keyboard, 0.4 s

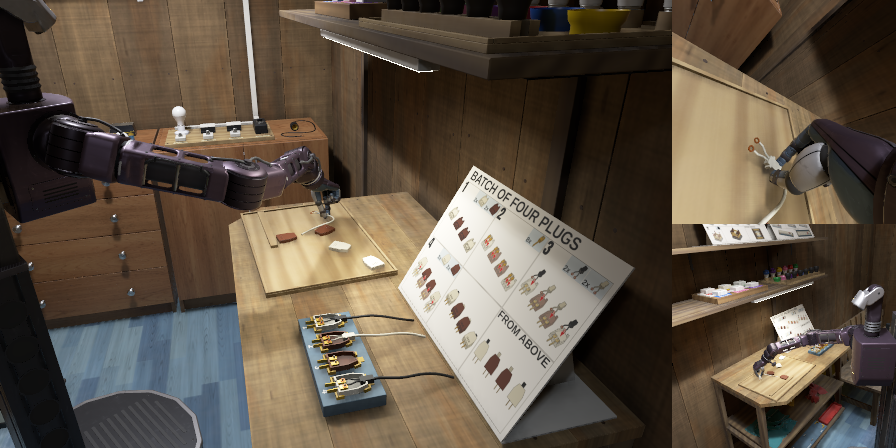R -37 556 1264, 18 98 -9, 44 0 90, 1, tips 13 29 105, 13 47 106, 6 37 57, -8 34 51, -18 33 46. Base. Camera 587, -1 42 91, 100 2 0

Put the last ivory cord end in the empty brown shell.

> a1 r8 x1 index 0 1 0 ring 0 1 0 little 0 1 -1
